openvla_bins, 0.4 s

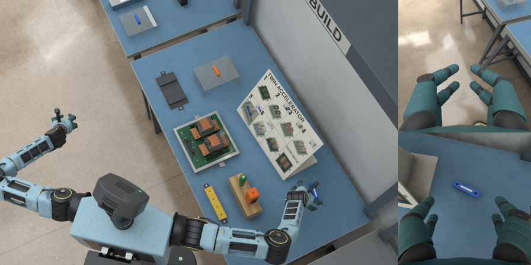R 471 273 2022, 40 5 91, 64 70 -32, 106, tips 19 -61 131, 19 61 131, -19 61 131, -19 -61 131. L -592 -56 2075, -7 -35 93, 99 -11 3, 19, tips 19 17 131, 19 -18 131, -19 -17 131, -19 18 131. Base. Camera 2907, -1 -41 -91

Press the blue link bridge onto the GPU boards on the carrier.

128 135 145 128 128 128 242 128 128 128 128 128 128 128 128 128 128 128 128 128 136 144 128 128 128 43 128 128 128 128 128 128 128 128 128 128 128 128 128 128 128
